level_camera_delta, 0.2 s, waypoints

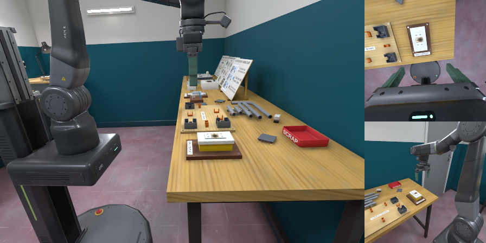R 31 73 550, 0 100 0, -7 0 -100, 110. Base. Camera 1128, -2 35 94, 100 4 0

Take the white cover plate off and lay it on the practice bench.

R499499500500500500500 B579537516
